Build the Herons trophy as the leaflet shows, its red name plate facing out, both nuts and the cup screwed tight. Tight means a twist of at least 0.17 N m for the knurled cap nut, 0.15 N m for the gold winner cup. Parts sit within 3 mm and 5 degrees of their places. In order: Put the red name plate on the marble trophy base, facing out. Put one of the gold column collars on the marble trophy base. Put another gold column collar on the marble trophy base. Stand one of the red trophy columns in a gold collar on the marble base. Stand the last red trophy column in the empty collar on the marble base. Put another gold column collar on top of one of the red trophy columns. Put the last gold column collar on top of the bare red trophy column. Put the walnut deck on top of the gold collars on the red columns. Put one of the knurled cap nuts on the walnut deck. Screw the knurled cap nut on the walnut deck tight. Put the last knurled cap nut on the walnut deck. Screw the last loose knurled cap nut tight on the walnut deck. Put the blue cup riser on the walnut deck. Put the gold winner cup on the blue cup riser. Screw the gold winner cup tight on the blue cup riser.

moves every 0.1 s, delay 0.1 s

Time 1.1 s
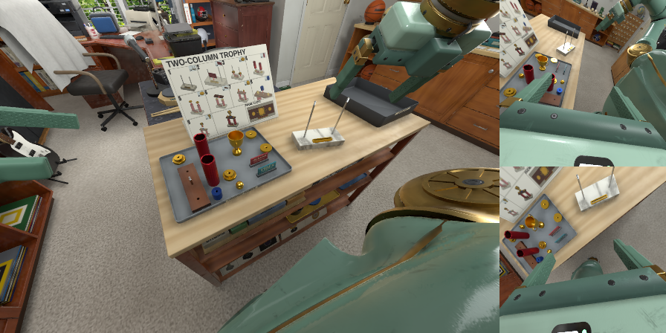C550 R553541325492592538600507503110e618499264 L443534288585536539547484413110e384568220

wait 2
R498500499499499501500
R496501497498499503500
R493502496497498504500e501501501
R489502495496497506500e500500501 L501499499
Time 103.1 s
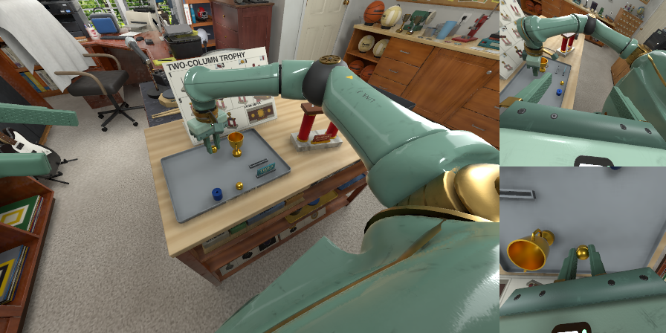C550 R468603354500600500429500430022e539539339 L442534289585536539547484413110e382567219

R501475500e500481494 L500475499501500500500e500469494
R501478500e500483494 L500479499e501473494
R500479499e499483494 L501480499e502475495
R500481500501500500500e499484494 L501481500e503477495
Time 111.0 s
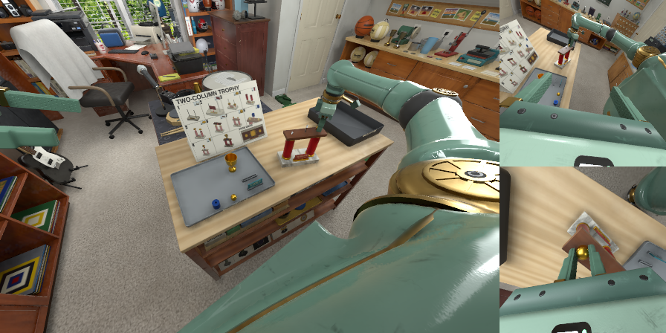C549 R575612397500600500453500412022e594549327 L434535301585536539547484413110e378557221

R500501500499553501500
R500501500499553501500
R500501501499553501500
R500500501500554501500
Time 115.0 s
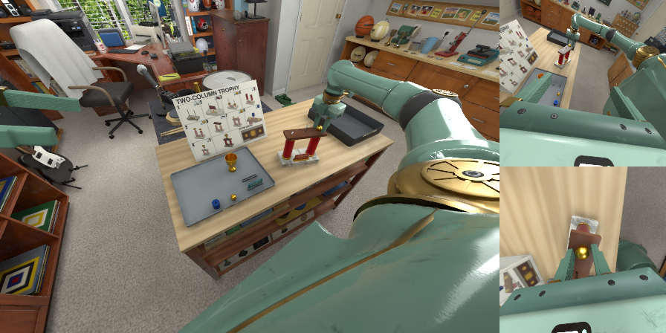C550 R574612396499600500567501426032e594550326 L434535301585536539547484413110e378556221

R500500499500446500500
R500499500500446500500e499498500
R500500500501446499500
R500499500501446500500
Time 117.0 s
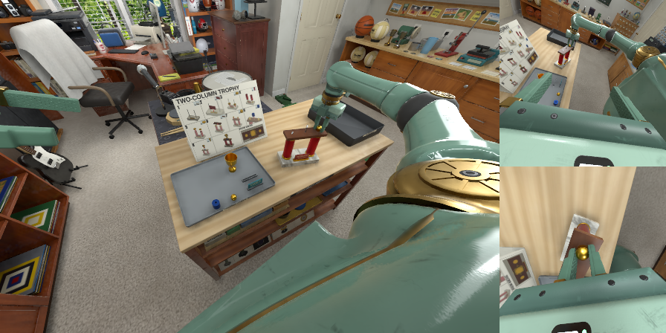C550 R574613397500600500562500422022e594551327 L434535301585536539547484413110e378556221

R501500500499551500500
R501500500499551500500
R501500499499551501500
R501500499499551501500
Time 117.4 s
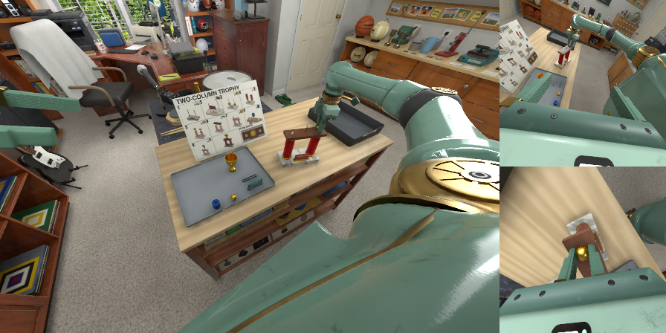C550 R574613397500600500489500401022e594549327 L434535301585536539547484413110e378556221

R501500499499550501500
R501500499499551501500
R500500499499551501500
R500500499499551501500
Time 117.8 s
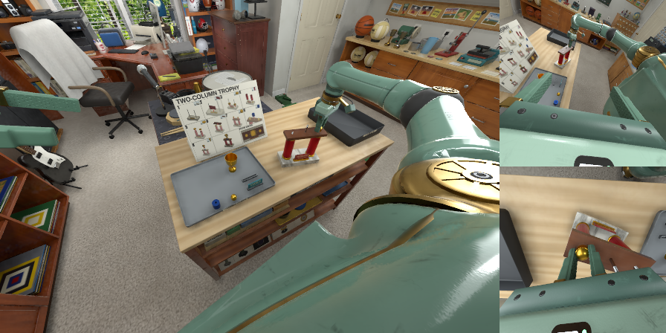C550 R574613397500600501422501438022e594548327 L434535301585536539547484413110e378556221

R500500499499551501500
R500500499499551501500
R500500499499551502500
R500500499499550502500
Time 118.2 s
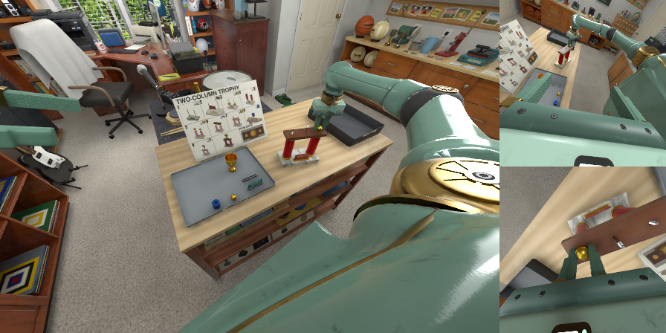C550 R574613397501600501401501511022e594548327 L434535301585536539547484413110e378556221

R500500499499551501500
R500500499500551501500
R500500499500550501500e501495500
R500500499499551501500
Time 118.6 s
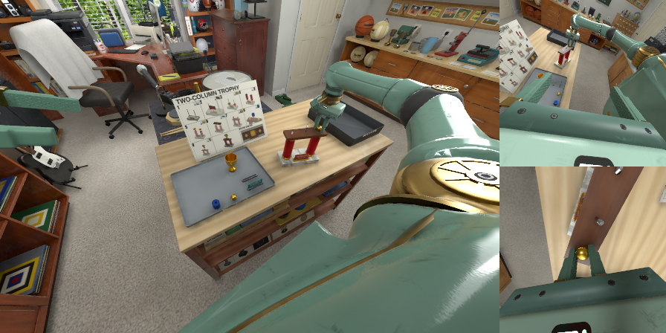C550 R574613397500600500437500577022e594548327 L434535301585536539547484413110e378556221

R500500499500551501500
R500500499500551501500
R500500499499551501500
R500500499499547501500
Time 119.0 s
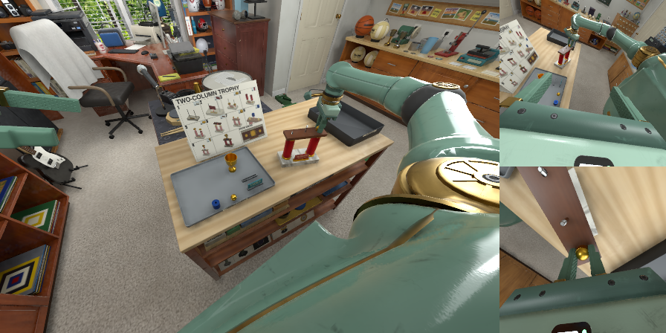C550 R574614396500600500510500600022e594547327 L434535301585536539547484413110e378557221

R500500499499530500500
hold
R500500499500501500500
hold
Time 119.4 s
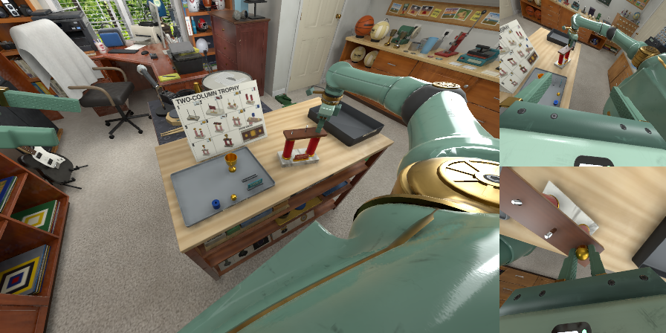C550 R574614396500600500544500590022e594546327 L434535301585536539547484413110e378556221

hold
R500500500500478500514
R500500500500457500510
R500499500501450500500
R500499499501449500500
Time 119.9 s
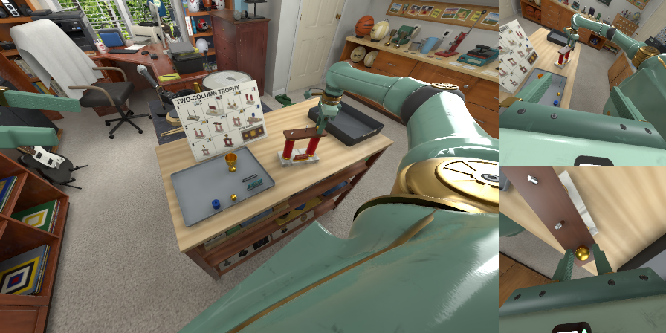C550 R574614397500600500504500600032e593547327 L434535301585536539547484413110e378556221

R500499499501449500500
R500499500500449500500
R500499500500449499500e499498500
R500500499501449499500
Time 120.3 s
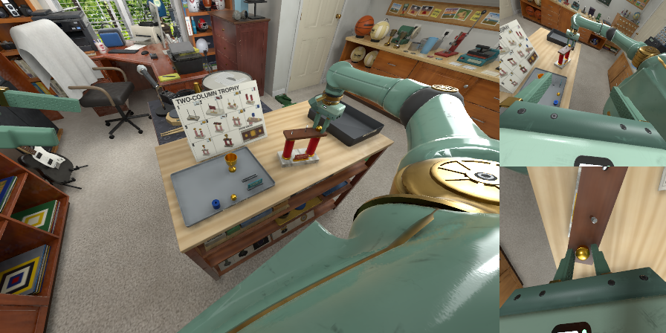C550 R574613397499600500432500573032e593548327 L434535301585536539547484413110e378556221

R501499499501450500500
R501499500500450500500
R500500500500449500500
R499500500501449500500
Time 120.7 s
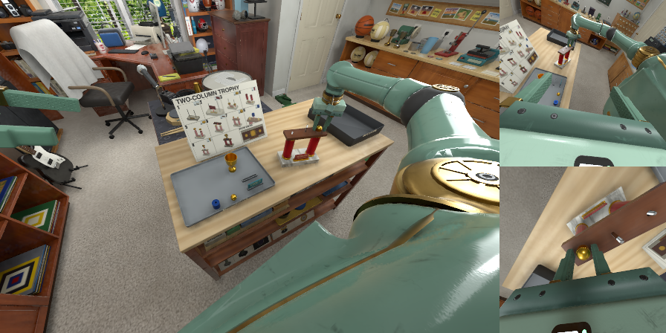C550 R574613397499600500400499505032e594548327 L434535301585536539547484413110e378556221

R500500499501449499500
R501499499501449499500
R500499500501450500500
R500499500501449500500
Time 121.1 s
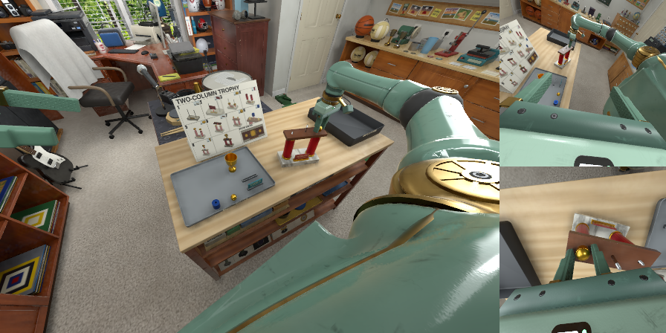C550 R574613396500600500426500433032e594549327 L434535301585536539547484413110e378556221

R500500500501449499500
R500500499501449499500
R500499499500449499500e499498501
R501499500500450499500
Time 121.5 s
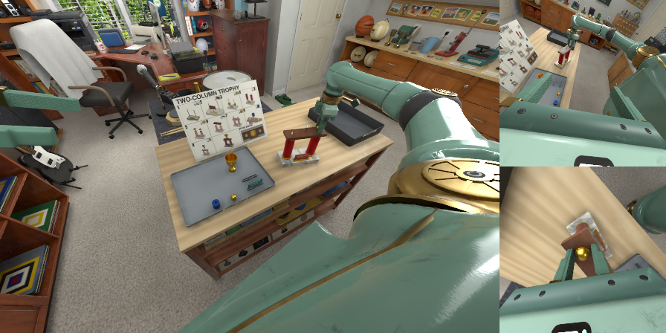C550 R574613396500600500495500400032e594550327 L434535301585536539547484413110e378556221

R500499500501450500500
R500500499501449500500
R500500500501449500500
R500500500501449500500
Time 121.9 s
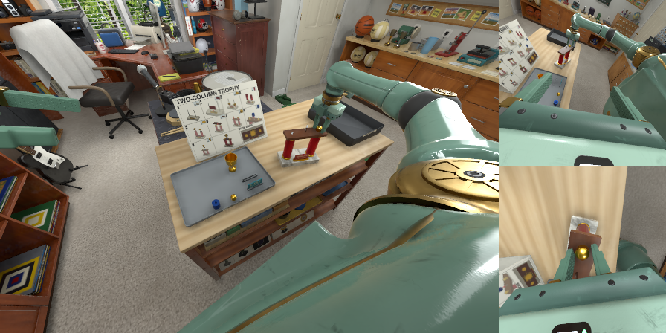C550 R574613396500600500566500425032e594550327 L434535301585536539547484413110e378556221

R500499500501449500500
R500499499501449499500
R500499499501450499500
R500500500500449500500
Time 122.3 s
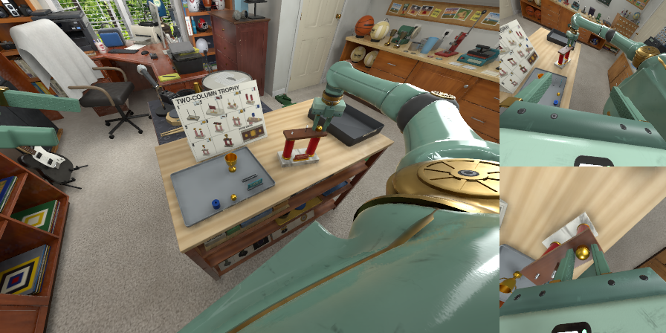C550 R574613396500600500600500493032e594551326 L434535301585536539547484413110e378556221

R500500500500448500500
R500499500501453500500
R501499499501471500500e502496500
hold
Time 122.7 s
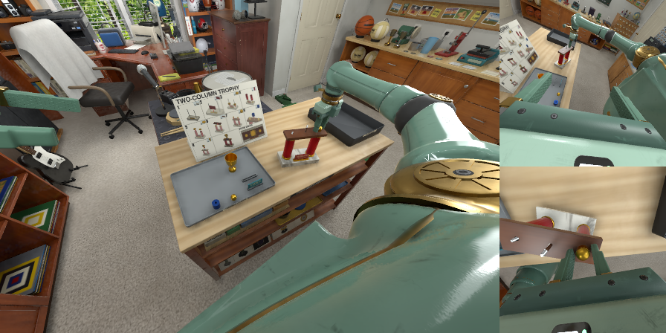C550 R574613396499600500579501561032e593552326 L434535301585536539547484413110e378556221

R500499500500499500500
hold
R500500500500504500468
R500500499500522500500
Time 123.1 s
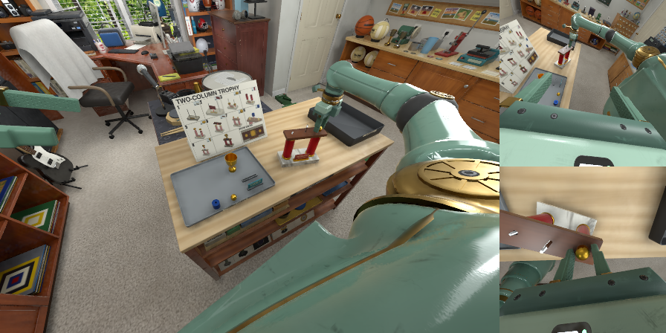C550 R574613397500600500578500563032e593551327 L434535301585536539547484413110e378556221

R500500499500541500500
R500499499499550500500
R500499499499551500500
R500500499500551501500
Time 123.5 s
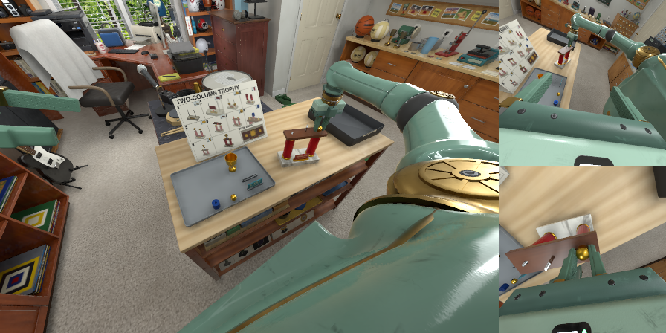C550 R574613396500600500600500507023e593551327 L434535301585536539547484413110e378556221

R500500499500551501500
R500500499499550501500
R500499499499550501500
R500500499499551501500
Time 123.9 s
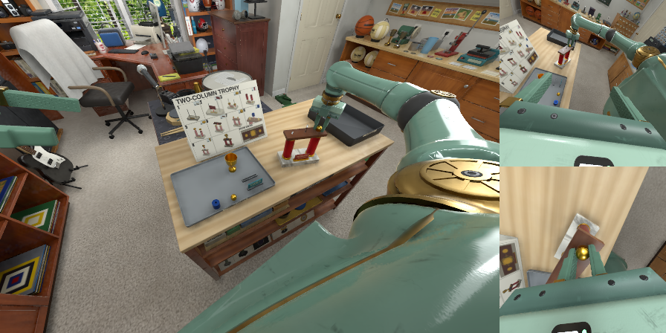C550 R574613396500600500576500435023e594550327 L434535301585536539547484413110e378556221

R500500499499551501500
R500500499500551501500
R500500499500550501500
R500500499499550501500
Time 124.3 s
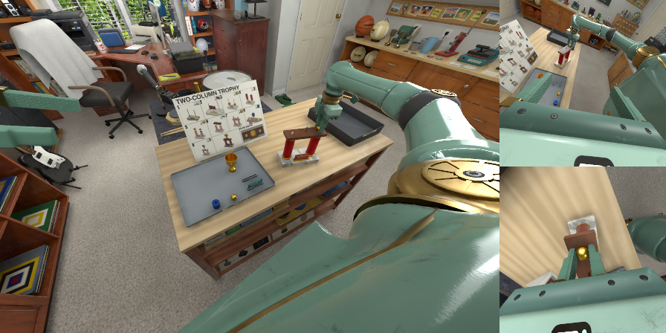C550 R574613396500600500507500400023e594550327 L434535301585536539547484413110e378556221

R500500499499551501500e500495501
R500500500499551501500
R500500500499550501500
R500500500499551501500
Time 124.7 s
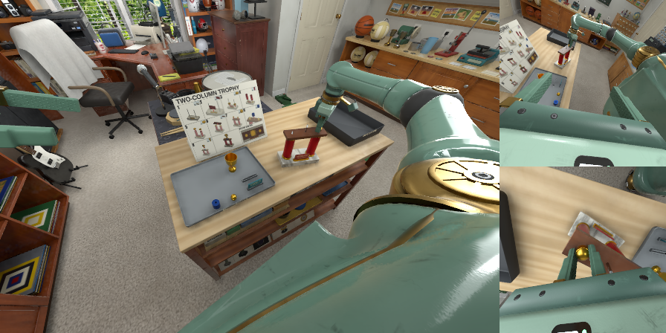C550 R574613397500600500436500424023e594548327 L434535301585536539547484413110e378556221

R500500500499551501500
R500500500499551501500
R500500500499551501500
R500500500499550501500
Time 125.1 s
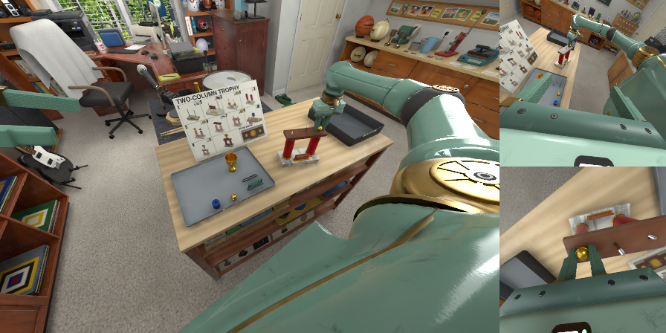C550 R574613396500600500400500491023e594548327 L434535301585536539547484413110e378556221

R500500500499551501500
R500500500500551501500
R500500500500551501500
R500500500500551501500
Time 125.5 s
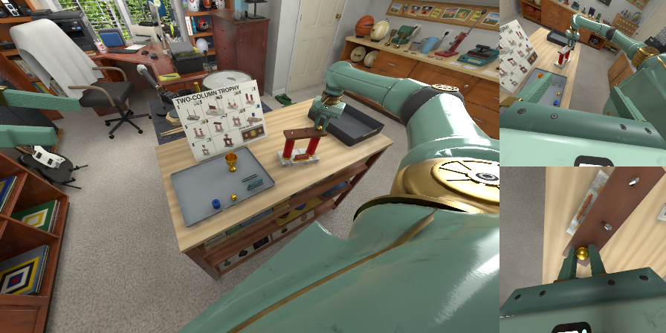C550 R574613396500600500423500563023e594548327 L434535301585536539547484413110e378556221

R500500500500552501500
R500500500500551501500e500495501
R500500500500551501500
R501500500500551501500
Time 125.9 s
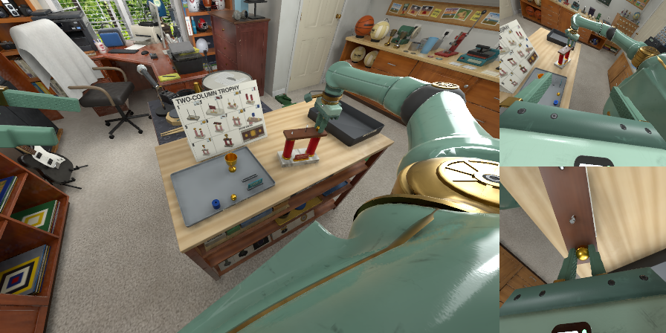C550 R574613397500600500491500600023e593547327 L434535301585536539547484413110e378556221

R501500499500547501500
R501500499500529501500
hold
hold
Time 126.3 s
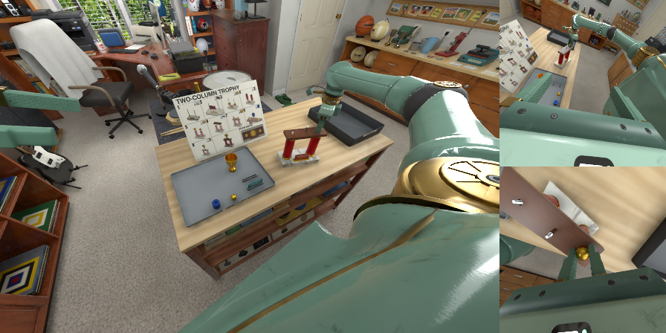C550 R574613396500600500544500590023e594546327 L434535301585536539547484413110e378556221

hold
R500500499500478500514
R500500499500456499509
R500499499500450499500
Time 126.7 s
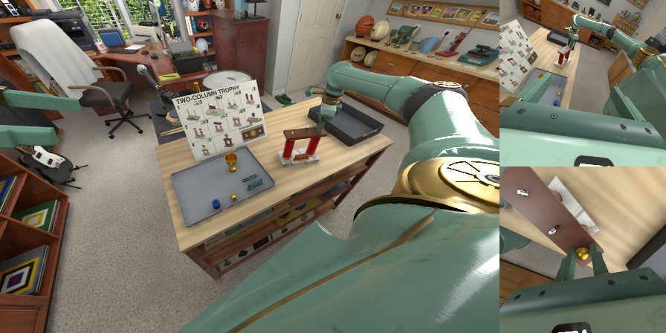C550 R574613396500600500523500597037e594546327 L434535301585536539547484413110e378556221

R500499500501449500500
R500499500501449500500
R500499500500449500500
R500500500500450500500
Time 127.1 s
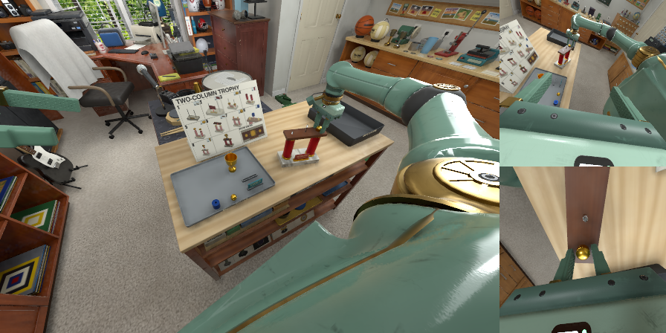C550 R574613396500600500448500585032e594547327 L434535301585536539547484413110e378556221

R500500499501449500500
R500499499501449500500
R501499499501449499500e501498499
R500500500501449499500
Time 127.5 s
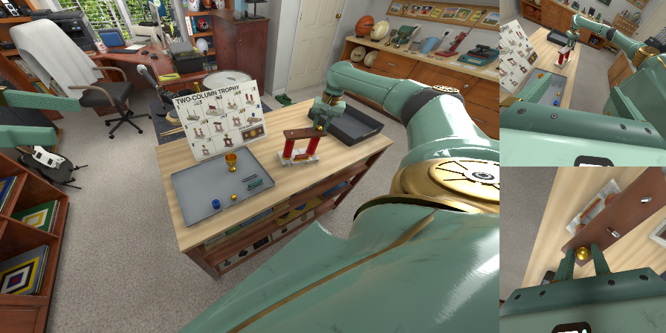C550 R574613396499600500403499523032e594548327 L434535301585536539547484413110e378556221

R500499500500450500500
R500500500500450500500
R500500500501449499500
R500499499501449499500
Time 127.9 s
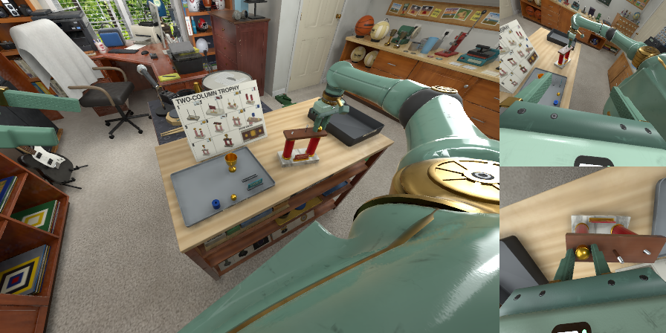C550 R574613396499600500414499449032e593548327 L434535301585536539547484413110e378556221

R501499499501449500500
R501499500501449500500
R500500500501450499500
R500500500501449499500
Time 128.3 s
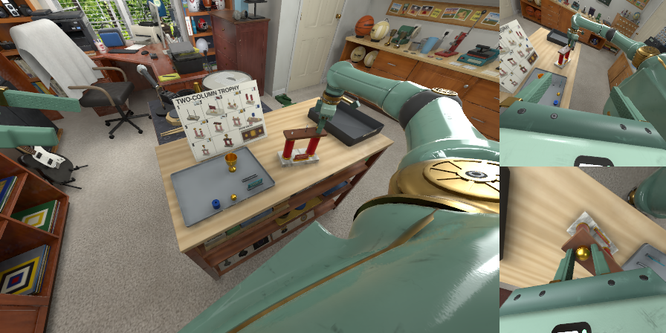C550 R574613397499600500475500403032e594549327 L434535301585536539547484413110e378556221

R500499499500449500500
R500499499500450500500e500497500
R500500500501450499500
R500499500501450500500
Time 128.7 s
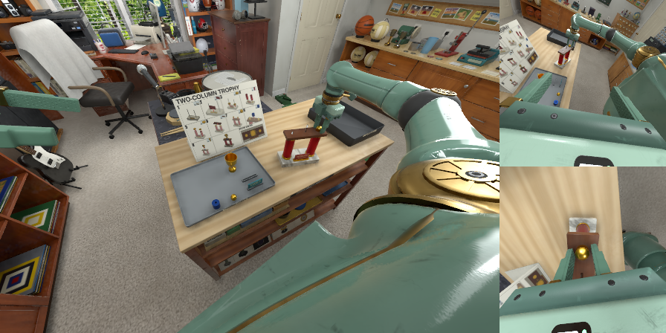C550 R574613396500600500550500413032e593549327 L434535301585536539547484413110e378556221

R500499499501449500500
R500500500501449500500
R500500500501449499500
R500499500501450499500
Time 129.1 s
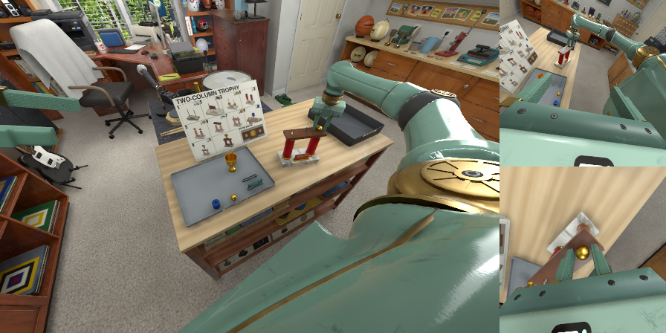C550 R574613397499600500597501474032e594550327 L434535301585536539547484413110e378556221

R500499499500449500500
R500499499500449500500
R500500500501453500500
R500500500501471500500
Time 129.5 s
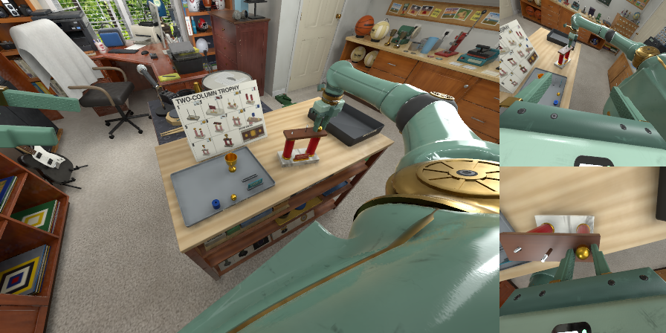C550 R574613396500600500587500549032e593551327 L434535301585536539547484413110e378556221

R500500499500490500500
R501499499
hold
R500499500500504500468
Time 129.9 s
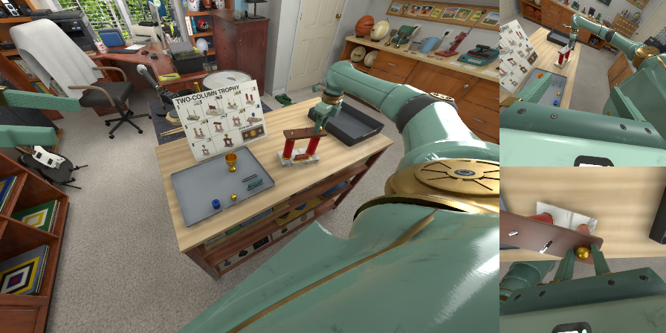C550 R574613396500600500578500563032e593552326 L434535301585536539547484413110e378556221

R500500500500522500500
R500500500500541500500
R500500499499549500500
R500500499499551501500
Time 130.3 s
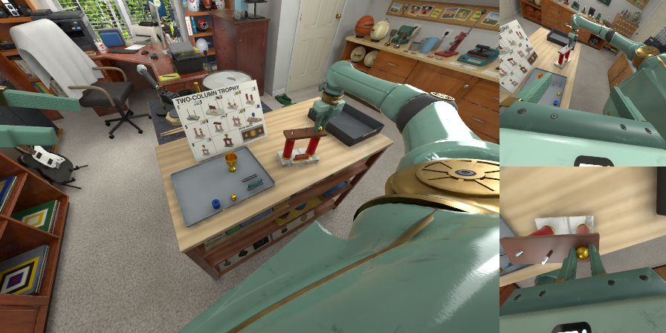C550 R574613397500600500597500526023e594551326 L434535301585536539547484413110e378556221

R500500499500551501500e502494500
R500500500500550500500
R500500500499550501500
R500500500499551501500
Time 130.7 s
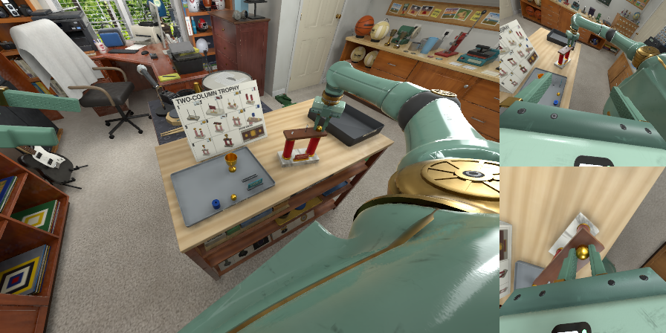C550 R574613397500600500587500450023e594550327 L434535301585536539547484413110e378556221

R500500499499551501500
R500500499500551500500
R500500499499551500500
R500500499499551501500
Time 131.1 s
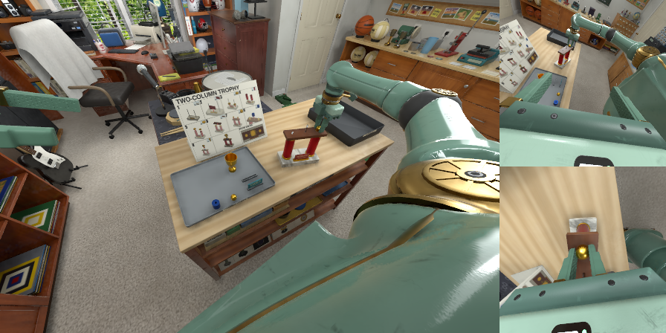C550 R574613396500600500527500404023e594549327 L434535301585536539547484413110e378556221

R500500499499551501500
R500500499499551500500
R500500499499551500500
R500500499499550501500
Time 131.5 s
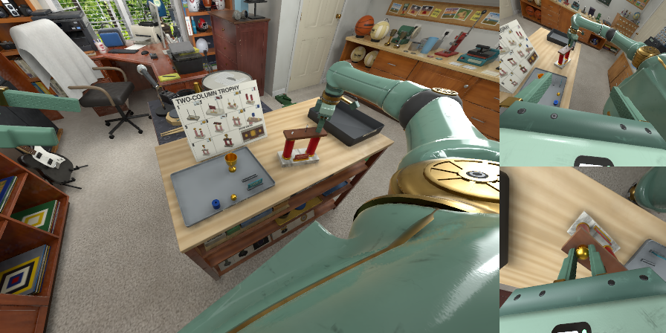C550 R574613396500600500451501413023e594549327 L434535301585536539547484413110e378556221

R500500499499550501500
R500500499499551501500e499496502
R500500499499551501500
R500500499499551501500
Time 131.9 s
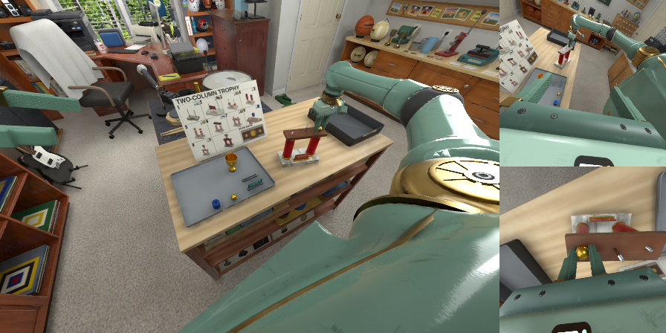C550 R574613396501600500404501473023e594548327 L434535301585536539547484413110e378556221

R500500499499550501500
R500500499500550501500
R500500499500551501500
R500500500500551502500
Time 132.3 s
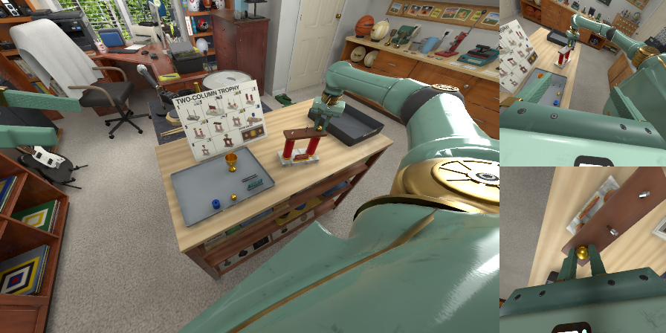C550 R574613396501600500412501548023e594548327 L434535301585536539547484413110e378556221

R500500500500551502500
R500500499500551501500
R500500499500552501500
R500500499499551501500
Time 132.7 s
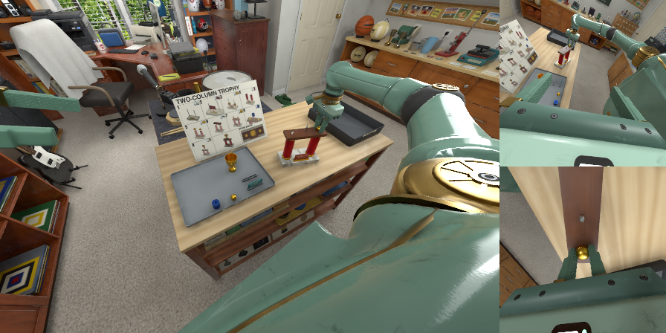C550 R574613396500600500471500596023e594547327 L434535301585536539547484413110e378556221

R500500499499551501500e499496502
R500500499499547500500
R500500499499529500500
hold
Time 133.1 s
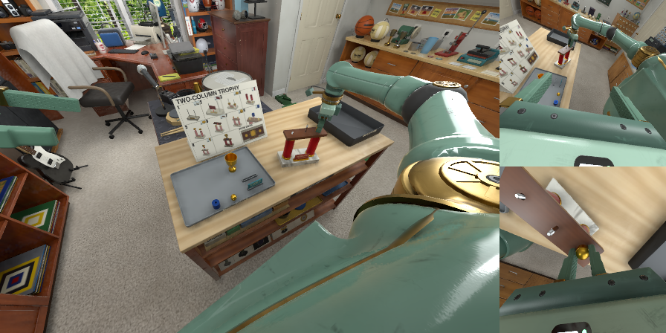C550 R574613396500600500541500591023e594546327 L434535301585536539547484413110e378556221

R500500499500501500500
hold
hold
R500500499500478500515
R500500499500456500509
